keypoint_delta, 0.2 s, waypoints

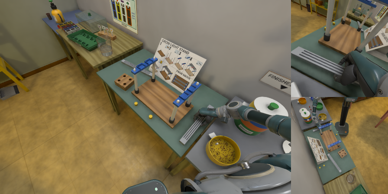R 333 715 352, -21 95 -22, -70 1 71, 17, tips 15 24 124, 15 70 125, 6 44 72, -10 40 64, -21 39 58. Base. Head -15 52. Camera 737, 0 79 61, 100 0 0

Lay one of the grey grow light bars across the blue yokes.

R500492500490501511512501489t501519495i502484495m500500497r500500497l501500498
